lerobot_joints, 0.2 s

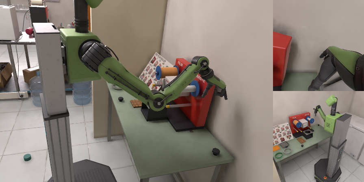R joints 47 21 87 -96 31, 658 -359 302, 12 3 -99, 77 -63 8, 72, tips 15 -12 123, 15 105 124, 6 43 74, -10 40 66. Torso joints 701. Base. Camera -187 -987 775, 45 78 -44, 88 -46 8
{"j1.pos": 46.8, "j2.pos": 21.4, "j3.pos": 87.0, "j4.pos": -96.1, "j5.pos": 30.5, "grip.pos": 75, "thumb_x.pos": 14.8, "thumb_y.pos": -12.4, "thumb_z.pos": 122.9, "index_x.pos": 15.4, "index_y.pos": 105.2, "index_z.pos": 123.9, "middle_x.pos": 6.3, "middle_y.pos": 43.2, "middle_z.pos": 74.3, "ring_x.pos": -9.7, "ring_y.pos": 40.2, "ring_z.pos": 66.0, "t1.pos": 701.4, "forward.pos": 0.0, "left.pos": 0.0, "turn_left.pos": 0.0}

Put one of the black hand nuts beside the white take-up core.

{"j1.pos": 43.5, "j2.pos": 23.9, "j3.pos": 83.1, "j4.pos": -91.9, "j5.pos": 32.2, "grip.pos": 58, "thumb_x.pos": 14.8, "thumb_y.pos": -0.7, "thumb_z.pos": 124.5, "index_x.pos": 14.8, "index_y.pos": 94.0, "index_z.pos": 125.5, "middle_x.pos": 6.4, "middle_y.pos": 43.0, "middle_z.pos": 74.5, "ring_x.pos": -9.8, "ring_y.pos": 40.2, "ring_z.pos": 66.1, "t1.pos": 701.3, "forward.pos": 0.1, "left.pos": 0.0, "turn_left.pos": 0.0}
